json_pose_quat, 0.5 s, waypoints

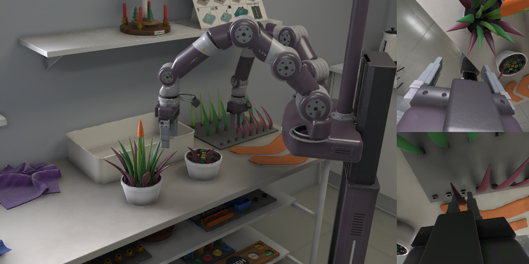R 373 -434 84, 2 -1 -100, -64 -77 0, 22. L 523 237 284, 0 0 -100, 0 -100 0, 94. Base. Camera 143 1649 922, 18 -90 -39, -98 -20 2
{"right": {"position": [0.373, -0.434, 0.084], "rotation": [0.004, 0.941, -0.339, 0.011], "gripper": 0.022}, "left": {"position": [0.523, 0.237, 0.284], "rotation": [0.001, -1.000, 0.000, 0.001], "gripper": 0.094}, "base": [0.000, 0.000, 0.000]}

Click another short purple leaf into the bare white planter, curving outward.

{"right": {"position": [0.373, -0.434, 0.086], "rotation": [0.003, 0.941, -0.339, 0.009], "gripper": 0.000}}
